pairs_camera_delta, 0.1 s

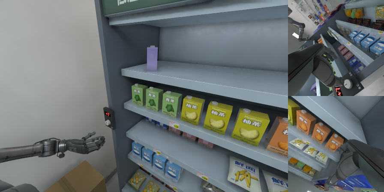R 668 199 154, 0 92 40, 59 -32 74, 114, tips 18 -13 147, 25 124 148, 5 125 149, -15 125 145, -33 123 122. L -285 257 753, 58 -33 74, -81 -35 47, 75, tips 18 -10 148, 25 -102 149, 4 -102 149, -15 -103 145, -32 -105 130. Camera 1682, 0 -92 -40

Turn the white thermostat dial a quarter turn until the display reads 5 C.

R: position x=+0 y=+0 z=+0 rotation rx=+0.1 ry=+0.0 rz=+0.0 | L: position x=+1 y=+4 z=-4 rotation rx=-0.1 ry=+0.3 rz=+0.2 grip=+1 thumb thumb_x=+0 thumb_y=+0 thumb_z=+0 index index_x=+0 index_y=+0 index_z=+0 middle middle_x=+0 middle_y=-1 middle_z=+0 ring ring_x=+0 ring_y=+0 ring_z=+0 little little_x=+0 little_y=+0 little_z=+0
